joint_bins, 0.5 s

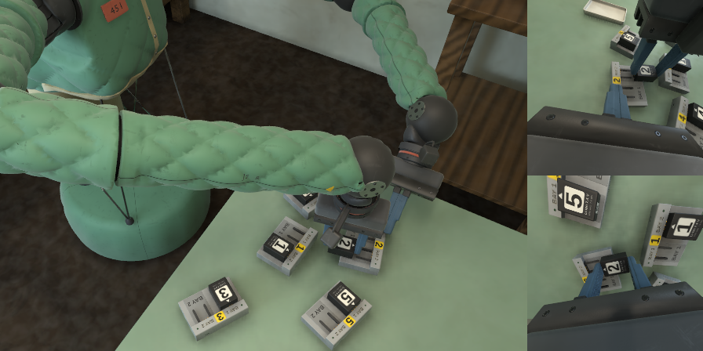R joints -57 136 47 94 113 -71 -61, 834 -338 40, 0 0 -100, -99 -15 0, 44. L joints 82 11 -80 71 115 -49 136, 894 -272 39, -2 -83 -56, -100 2 -1, 0. Torso joints 444. Camera 897 -807 795, -26 56 -78, 90 44 1

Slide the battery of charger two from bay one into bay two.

125 132 130 120 130 128 123 81 128 128 128 127 128 128 128 0 128
